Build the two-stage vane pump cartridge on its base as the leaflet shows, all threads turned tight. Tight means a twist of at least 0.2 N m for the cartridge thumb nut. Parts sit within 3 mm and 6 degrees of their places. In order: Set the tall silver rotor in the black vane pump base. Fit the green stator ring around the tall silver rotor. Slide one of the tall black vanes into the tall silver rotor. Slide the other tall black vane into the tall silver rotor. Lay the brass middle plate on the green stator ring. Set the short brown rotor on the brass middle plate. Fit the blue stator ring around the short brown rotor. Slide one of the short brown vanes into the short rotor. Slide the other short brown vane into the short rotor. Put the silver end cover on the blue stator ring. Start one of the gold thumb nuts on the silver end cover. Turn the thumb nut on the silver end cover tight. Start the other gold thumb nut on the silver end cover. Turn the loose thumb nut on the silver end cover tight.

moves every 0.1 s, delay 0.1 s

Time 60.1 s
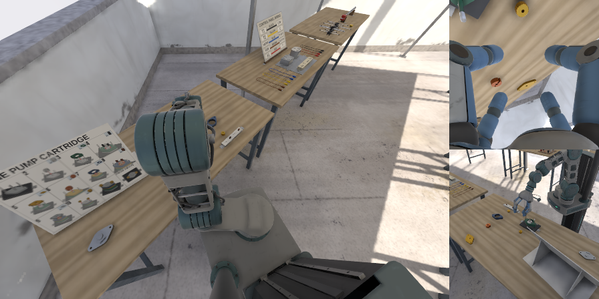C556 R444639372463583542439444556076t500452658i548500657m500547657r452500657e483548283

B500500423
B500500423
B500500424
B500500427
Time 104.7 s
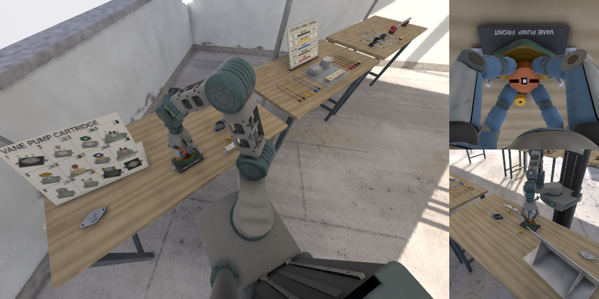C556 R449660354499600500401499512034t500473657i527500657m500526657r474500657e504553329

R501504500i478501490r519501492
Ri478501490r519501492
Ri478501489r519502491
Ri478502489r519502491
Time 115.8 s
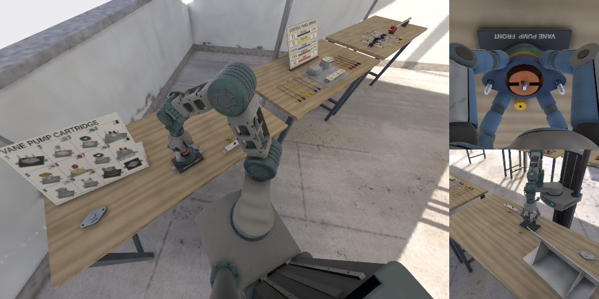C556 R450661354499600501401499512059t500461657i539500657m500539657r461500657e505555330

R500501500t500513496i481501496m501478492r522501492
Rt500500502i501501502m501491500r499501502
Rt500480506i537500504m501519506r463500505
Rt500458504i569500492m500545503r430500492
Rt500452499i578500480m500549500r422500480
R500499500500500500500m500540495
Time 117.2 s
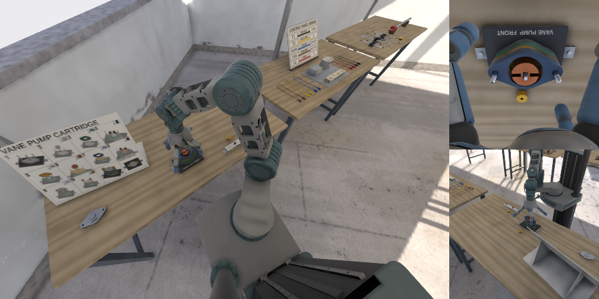C556 R453652354495600504401495516141t500420658i624500638m500581658r376500638e514552326

R546479512520514517500t500511500m500490500
R558491516523518518500t500511500m500490500
R562501518518521513500t500511500m500489500
R560509519510522507500t500511500m500489500e536500479
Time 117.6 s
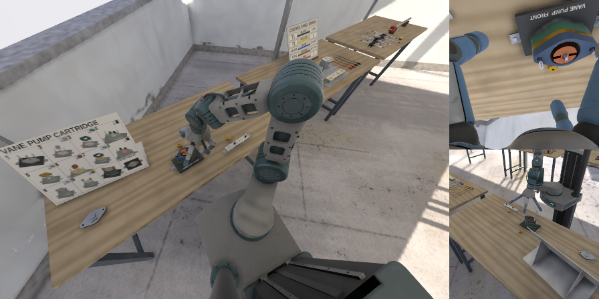C556 R474647362478591535412466534115t500435658i624500638m500568658r376500638e542547315

R558514520501523501500t500511500m500490500e519501485
R559516518495522498500t500511500m500489500
R556519520491521497500t500512500m500489500
R552520519490518496500t500512499m500489499
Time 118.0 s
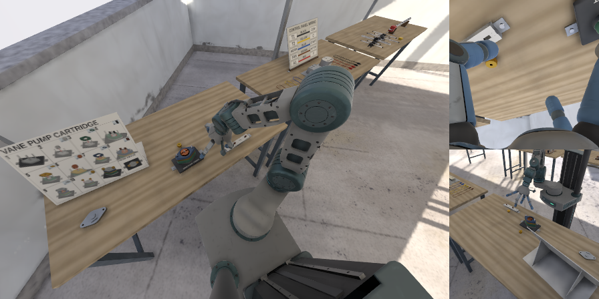C556 R499654370490592537427468561089t500448658i624500638m500556658r376500638e548548311

R546518515491514498500t500513499m500488499
R535517512494510500500t500513500m500488500
R523514508497506500500t500512500m500488500
R513510505499503500500t500511500m500488500
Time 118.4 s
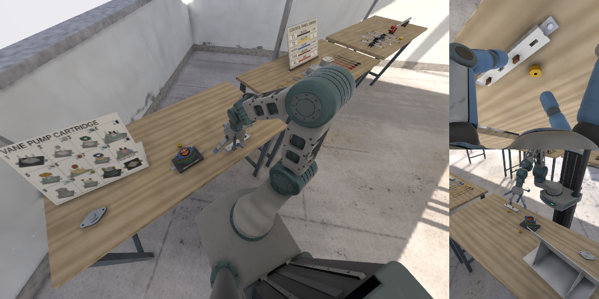C556 R514661376497596529438476574060t500464658i624500638m500543658r376500638e547549315

Rt500512500m500488500
Rt500512500m500488500
Rt500512500m500488500
Rt500505500m500488500
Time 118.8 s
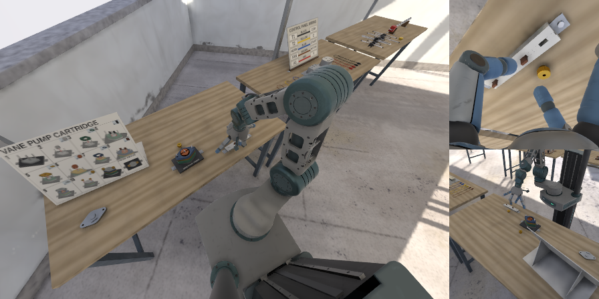C556 R515662376497596528439476575035t500476658i624500638m500531658r376500638e547549316

R500500500t500505500m500488500
Rt500505498i499500501m500494497r501500501
Rt500512495i497500503m500487493r504500503
Rt500502499i500500499m500496499r501500500
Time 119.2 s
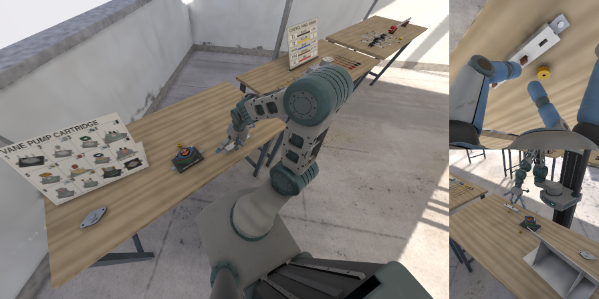C556 R515662376497596529439476575013t500485656i623500639m500518655r377500639e547549316

Rt500504498i498500501m500490497r502500502
Rt500507496i496500504m500485493r506500505
R500502502496500500500t500497502i501500499m500504502r498500499
R499505505490499499500t500501500i499500501m500499500r501500501
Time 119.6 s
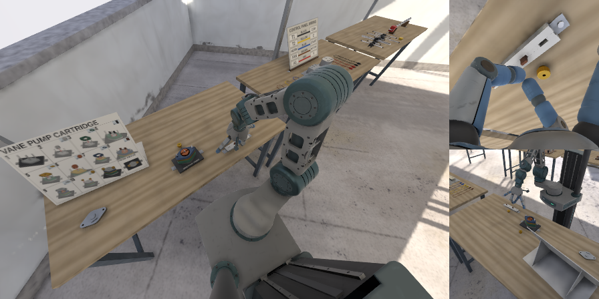C556 R515662376497596527439477576000t500491653i621500641m500507652r381500642e547549317

R499508508484499498500t500492504i503500497m500510506r495500496
R499512509482498498500
R500515508484498499500
R501517505490499499500
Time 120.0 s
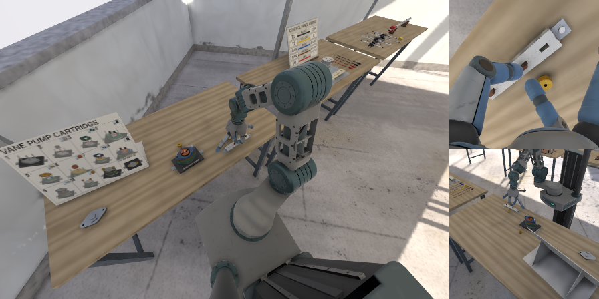C556 R515667379499600503436497577013t500483657i623500639m500516657r376500639e542554330

R500516502496500499500
R500513500
R500509500
hold
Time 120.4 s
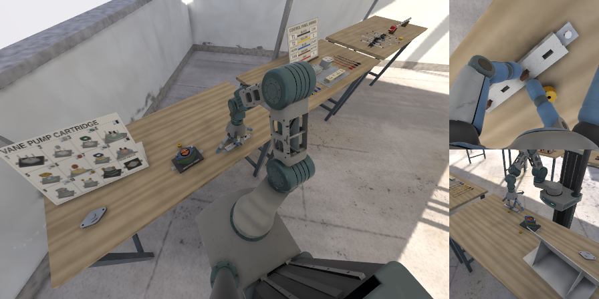C556 R515673379500600500436500577015t500483657i624500638m500517658r376500638e539556335

hold
hold
Rt500504500m500495500
hold
Rt500505500m500495500
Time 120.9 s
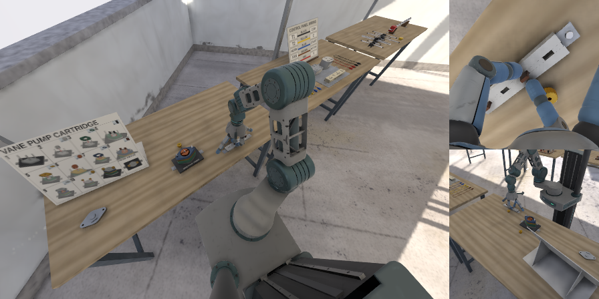C556 R515673379500600500436500577009t500485657i624500638m500514658r376500638e539556335

Rt500505500m500495500
Rt500505500m500495500
Rt500505500m500495500
R500495500t500501499m500497498
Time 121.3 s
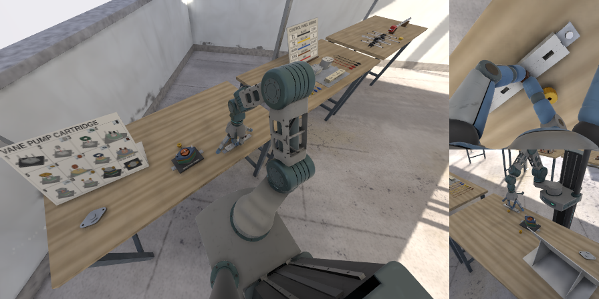C556 R515673379500600500436500577002t500490658i624500638m500511659r376500638e539556335

R499486499t500504497i496500503m500492495r502500502
R491477496504500501500t500505496i493500506m500489493r507500506
R476472491512500503500m500491495
R462470485521500505500t500506497i493500505m500491495r507500506
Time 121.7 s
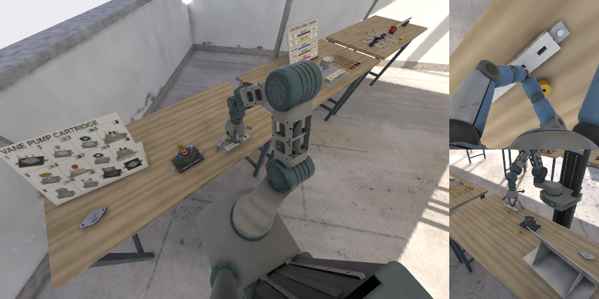C556 R511665378498600508436493577001t500490657i618500643m500509657r381500642e541552327

R453471480529501509500i493500505r507500505
R448474478528500513500i493500505r507500505e511493462
R445477478518499513500i493500505r507500505e504499478
R443479478504499510500i493500505r507500505
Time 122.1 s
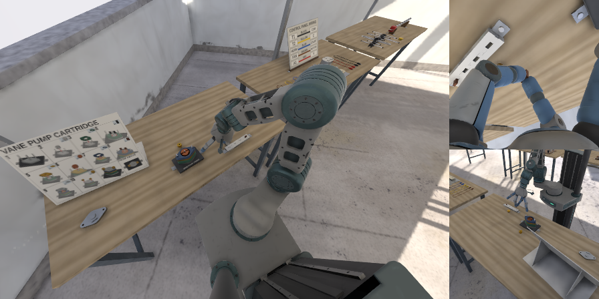C556 R489653370484589542441457568000t500490657i611500648m500509657r388500648e544549312

R439482480490499503500i493500504r507500505
R439485482478499495500i493500504
R441489483471500488500i492500504r502500501
R448494486473500486500i493500504r498500499
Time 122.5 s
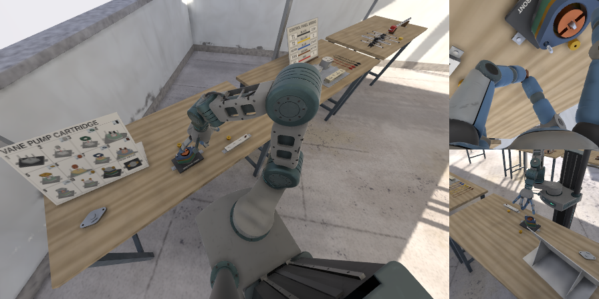C556 R467647362485596523441472576000t500490657i604500652m500509657r394500652e536549316

R459502489481499488500
R474508492490499493500i497500502r500500499
R488513496496500497500r499500499
R497513499
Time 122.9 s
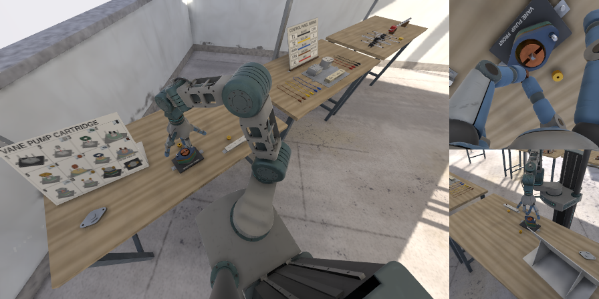C556 R453649357500600500438500579000t500490657i598500656m500509657r394500652e512555328

R500507500r504500502
hold
R500500500
Rr505500503
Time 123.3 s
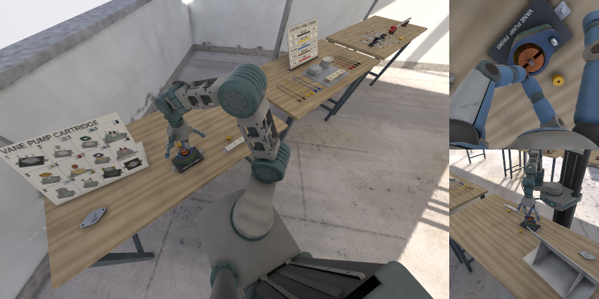C556 R452651357500600500438500579000t500490657i598500656m500509657r397500653e512556329

hold
R500500501499500500500
R500502501499499499500
R500504501499499499500
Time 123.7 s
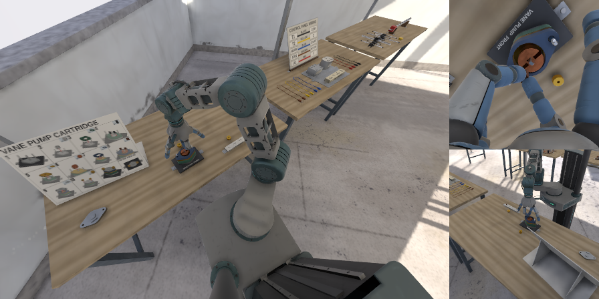C556 R452651357500600499438501579000t500490657i598500656m500509657r400500655e512556329

R500505500
R500505500
R500506500
R500506500
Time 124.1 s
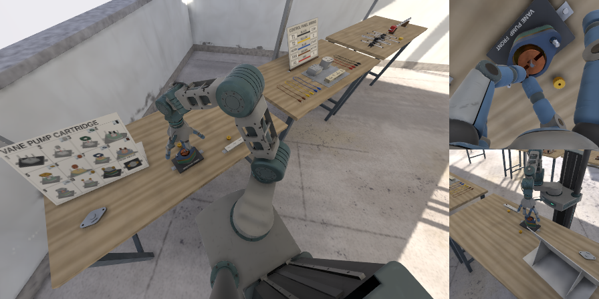C556 R452654357501600499438502578000t500490657i598500656m500509657r400500655e510557330

R501506500
R501506500
R500506500
R499505500
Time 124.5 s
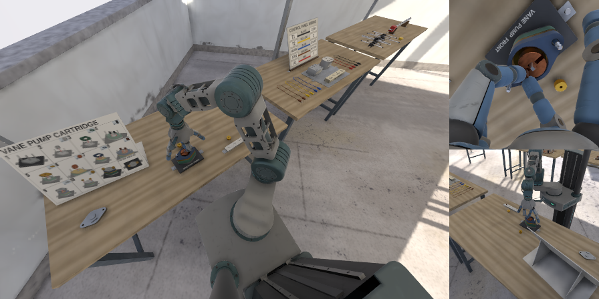C556 R452657357501600499438502578000t500490657i598500656m500509657r400500655e509557330

R499504499
R500503499
hold
R500500500
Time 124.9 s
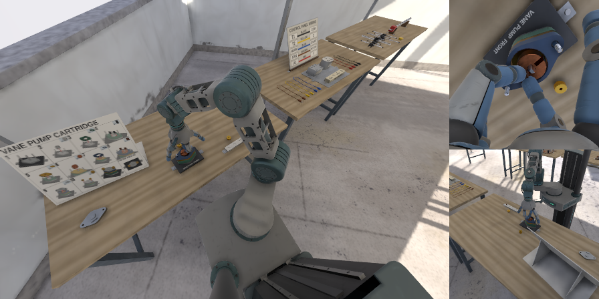C556 R452657357501600499438502578000t500490657i598500656m500509657r400500655e509558331

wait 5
Rt500504498m500494497
R501500500t500501499m500498499
Rt500499500m500501500
Rt500497500m500503500
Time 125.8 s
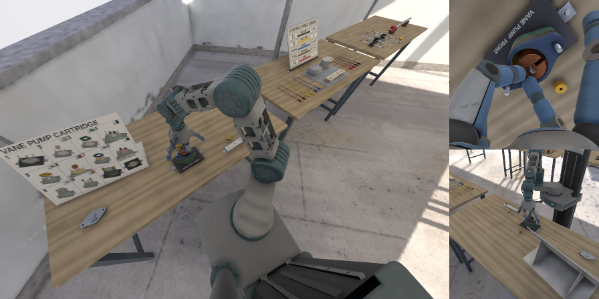C556 R452657357501600499438502578001t500490657i598500656m500510657r400500655e509558331

Rt500495500i502500499m500506500r498500499
Rt500494500i514500492m500507500r487500492
Rt500496500i518500489m500508500r482500488
Ri519500487m500507500r483500488
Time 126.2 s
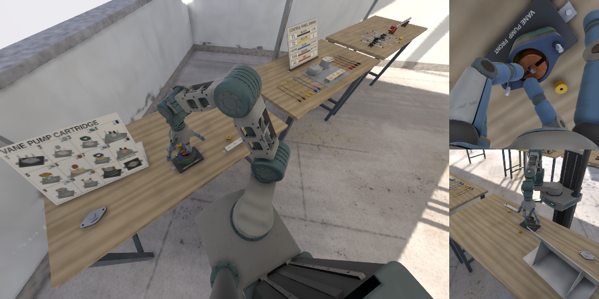C556 R452657357501600499438502578011t500484657i604500653m500514657r395500652e509558330

R500498500i514500490m500505501r488500491
R501489501i510500492r491500493
R505480502502500501500i506500495m500499501r494500495
R520477507506500505500i504500497m500498500
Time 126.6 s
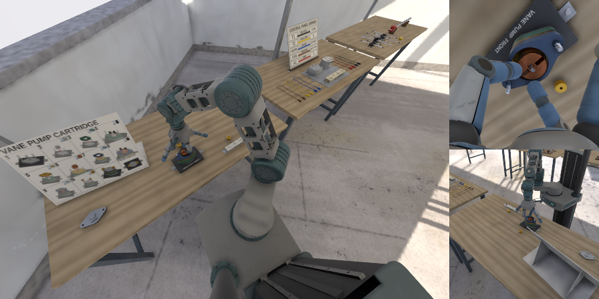C556 R453656357501600499438502578018t500483657i620500642m500520657r380500642e510557330

R536480512512500508500m500497500
R550487516521500512500r499500499
R557495519527501513500
R560501520528501510500
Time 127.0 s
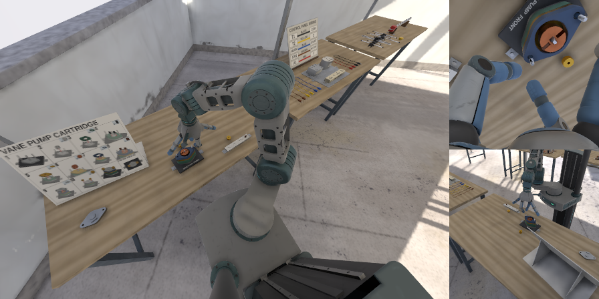C556 R468648363487597521440475576015t500483657i624500639m500517658r377500639e536549317

R560505521524501504500
R558509522515502498500
R557510522507503493500e514501489
R557512523499503489500e506503496
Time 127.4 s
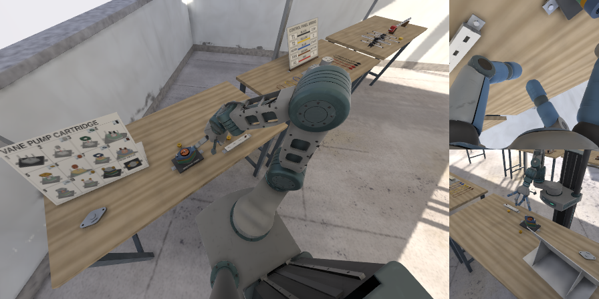C556 R493650373484586548442452566015t500483657i624500639m500517658r376500638e549548310

R557513522493503488500
R555515524489502490500
R552516523487502492500
R546515518489501495500
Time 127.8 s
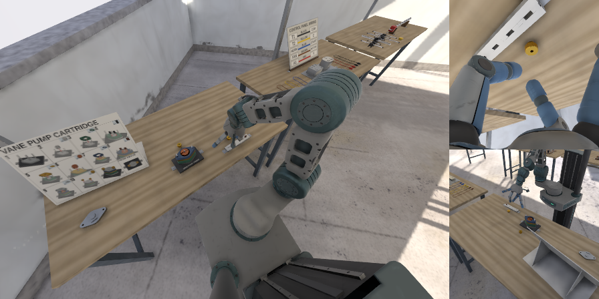C556 R517656383499592539438469572015t500483657i624500639m500517658r376500638e550550314

R536513514493501498500
R524512510
R515510506499500500500
R506505503499500500500
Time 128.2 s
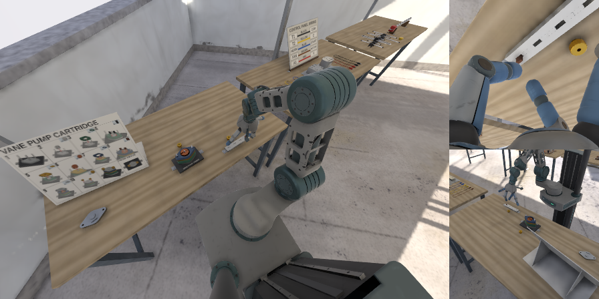C556 R531661388502595530438477575015t500483657i624500639m500517658r376500638e551551320

R502501501
hold
hold
R499503503493499501500
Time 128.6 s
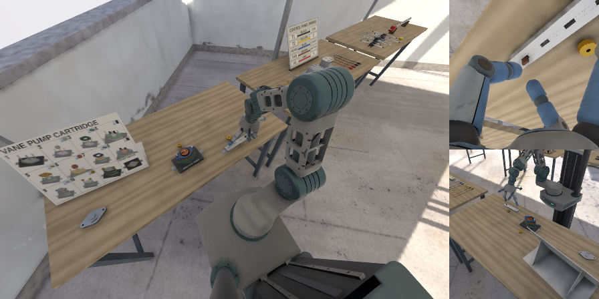C556 R532662389502596529438478576015t500483657i624500638m500517658r376500638e551551320

R499507507485499502500
R500511510481498503500
R501513510481498503500
R501515507486499502500
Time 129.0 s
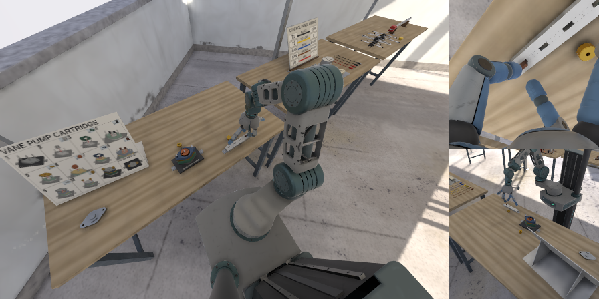C556 R531665391499599512437490577015t500483657i624500638m500517658r376500638e550555329

R500518504492499501500
R499515501
R500511500
R500506500
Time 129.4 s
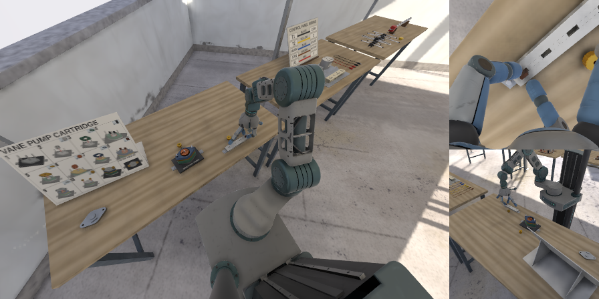C556 R531672392497600497436500577015t500483657i624500638m500517658r376500638e548560341

hold
hold
hold
Rt500504500m500495500
hold
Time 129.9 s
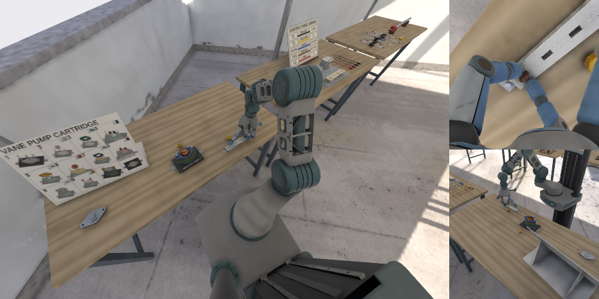C556 R531673392497600498436500577015t500483657i624500638m500517658r376500638e548560341

Rt500504500m500495500
Rt500504500m500495500
Rt500504500m500495500
Rt500504500m500495500
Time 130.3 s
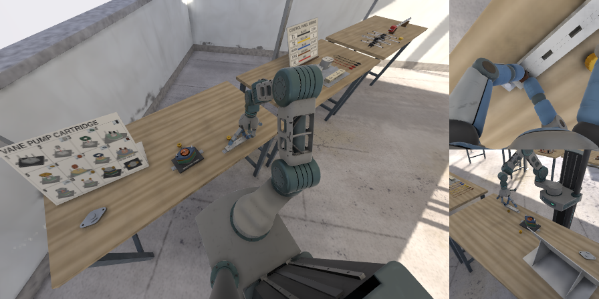C556 R531673392497600498436500577005t500487657i624500638m500512658r376500638e548560341

Rt500501500m500498499
Rt500503498i499500501m500493496r501500501
Rt500505496i495500504m500490493r505500505
Ri493500506m500490494r507500506
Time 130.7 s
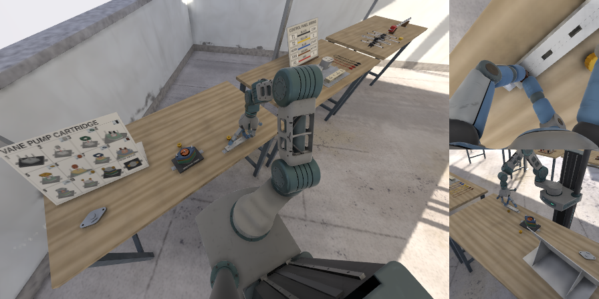C556 R531673392497600498436500577001t500489657i623500639m500509658r377500639e548560341

R500494500t500506497i493500506r507500506
R499485499i493500505m500491496r507500506
R490476495503500500500i493500505r507500505
R475472488509501500500i493500505r507500505
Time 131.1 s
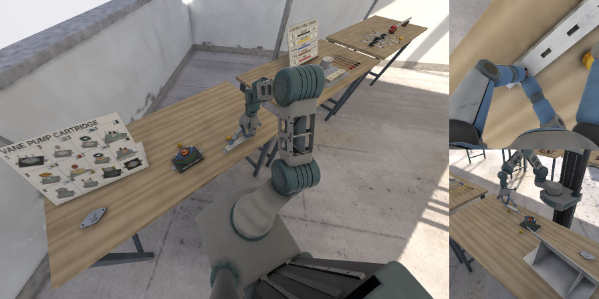C556 R531669392497600499436499577000t500489657i615500646m500509657r385500646e548558337

R461471480516501500500i493500505
R452473474524500502500i493500505r506500504
R448477472528500505500i493500504r506500504
R446480472527500508500
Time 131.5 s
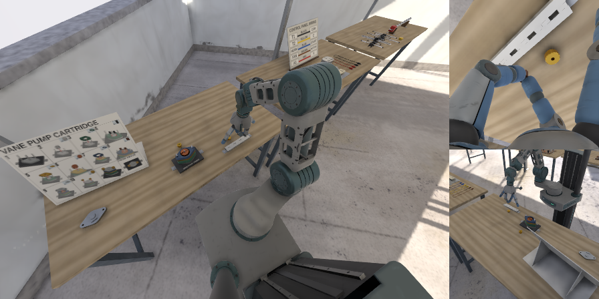C556 R517658385496598521437481575000t500489657i608500651m500509658r390500650e547551322

R445483473520499509500
R444484473510498510500i497500502r501500500e497500488
R443486474499498508500i496500502
R444487473490498505500
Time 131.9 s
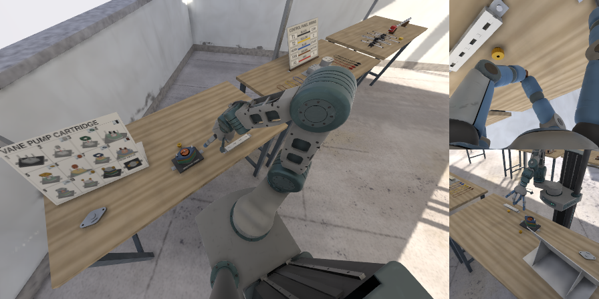C556 R491650373483586548441452565000t500489657i603500654m500509658r395500653e546548310

R441489475483498500500i499500500r503500502
R441490476477499495500i499500500r505500503
R442493476475499490500i498500501
R443497478476500488500i497500501r501500500
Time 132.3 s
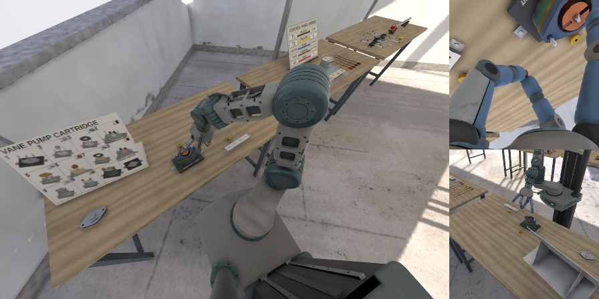C556 R466645361484596524440472575000t500489657i600500655m500509658r398500654e530550319

R450502480481500488500
R460509484488500492500r500500499
R474514489494499496500r503500501
R489516495
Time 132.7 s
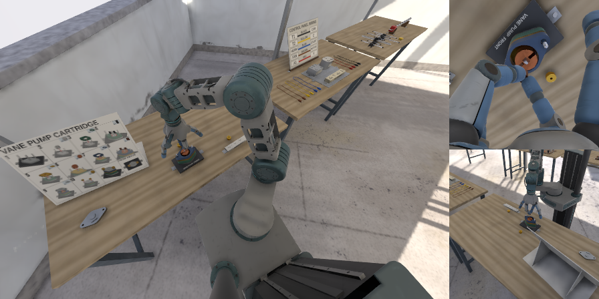C556 R448647352499600501438499578000t500489657i597500656m500509658r399500654e509556327

R498512499
R501506500
hold
hold
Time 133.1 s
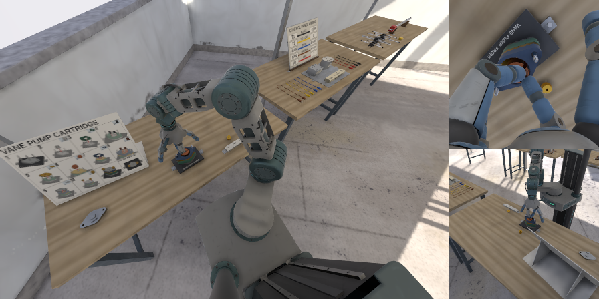C556 R446651352500600500437500578000t500489657i597500656m500509658r402500655e508557328

hold
R500500500501500499500
R499501500503498497500
R499503500503497497500
R500505500
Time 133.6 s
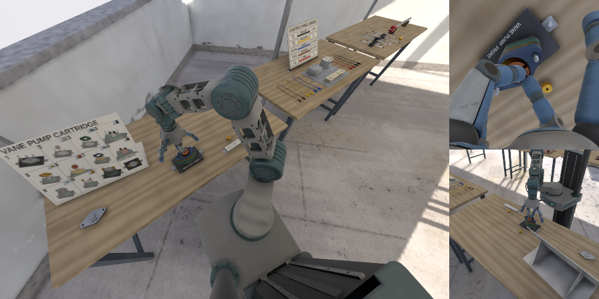C556 R446651352502600502436500577000t500489657i597500656m500509658r402500655e507557327

R501505501
R500505500
R499506500
R500507500
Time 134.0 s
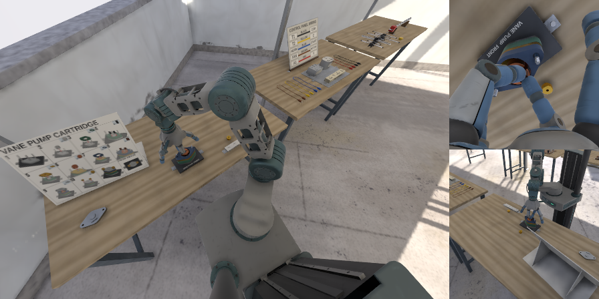C556 R446654352503600503435500576000t500489657i597500656m500509658r402500655e505557328

R500506500
R501506500
R500505500
R500505500
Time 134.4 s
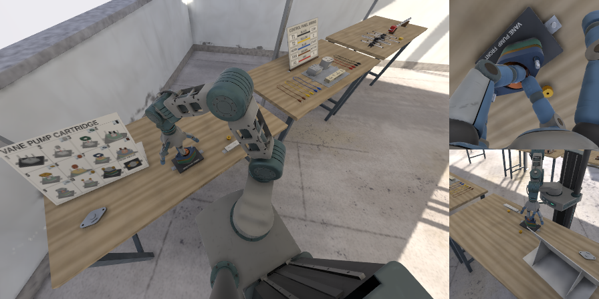C556 R446657352503600503435500576000t500489657i597500656m500509658r402500655e504558328

hold
R500500500
hold
hold
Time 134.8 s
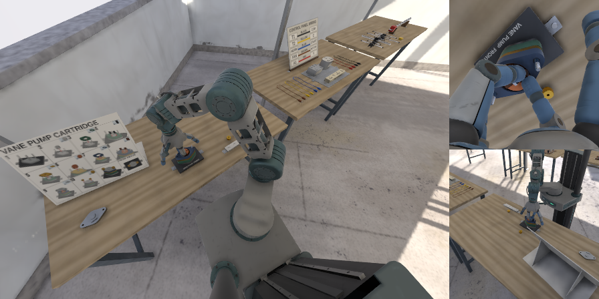C556 R446657352503600503435499576000t500489657i597500656m500509657r402500655e504558328

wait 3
Rr501500501
Rt500501500m500497498
Rt500481506i499500500m500520506r502500501
Rt500450508i498500501m500550508r503500501
Rt500428502i497500501m500574503r504500501
